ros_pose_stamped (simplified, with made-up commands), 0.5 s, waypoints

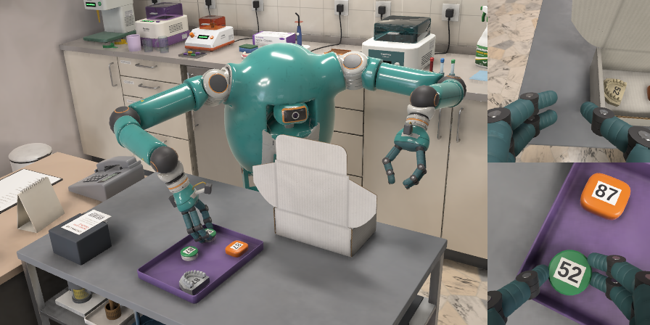R 519 -339 32, 14 38 -92, 94 -34 0, 40, tips 0 -29 146, 12 28 147, -12 28 147. L 626 168 164, 48 -47 -74, -69 -72 0, 24, tips 0 21 146, 12 -20 147, -12 -20 147. Base. Camera 1892 -422 853, -90 13 -41, 17 98 -7
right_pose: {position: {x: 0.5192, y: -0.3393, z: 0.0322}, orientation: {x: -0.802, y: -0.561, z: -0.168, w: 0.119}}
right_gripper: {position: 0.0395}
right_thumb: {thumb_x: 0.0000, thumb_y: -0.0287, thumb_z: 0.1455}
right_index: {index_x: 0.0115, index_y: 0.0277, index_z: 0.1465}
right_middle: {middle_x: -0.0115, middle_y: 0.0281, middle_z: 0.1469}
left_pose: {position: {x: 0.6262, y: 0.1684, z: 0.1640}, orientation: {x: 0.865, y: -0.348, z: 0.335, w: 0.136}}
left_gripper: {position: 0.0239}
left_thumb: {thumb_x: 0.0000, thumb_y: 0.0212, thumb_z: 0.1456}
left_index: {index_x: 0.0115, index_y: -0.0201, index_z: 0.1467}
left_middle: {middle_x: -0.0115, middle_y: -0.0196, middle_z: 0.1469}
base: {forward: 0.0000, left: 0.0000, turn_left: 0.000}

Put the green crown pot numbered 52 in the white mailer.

right_pose: {position: {x: 0.4937, y: -0.3078, z: 0.0881}, orientation: {x: -0.826, y: -0.532, z: -0.141, w: 0.118}}
right_gripper: {position: 0.0245}
right_thumb: {thumb_x: 0.0000, thumb_y: -0.0168, thumb_z: 0.1425}
right_index: {index_x: 0.0115, index_y: 0.0188, index_z: 0.1445}
right_middle: {middle_x: -0.0115, middle_y: 0.0185, middle_z: 0.1450}
left_pose: {position: {x: 0.6261, y: 0.1685, z: 0.1641}, orientation: {x: 0.865, y: -0.348, z: 0.335, w: 0.136}}
left_gripper: {position: 0.0241}
left_thumb: {thumb_x: 0.0000, thumb_y: 0.0212, thumb_z: 0.1455}
left_index: {index_x: 0.0115, index_y: -0.0194, index_z: 0.1467}
left_middle: {middle_x: -0.0115, middle_y: -0.0197, middle_z: 0.1469}
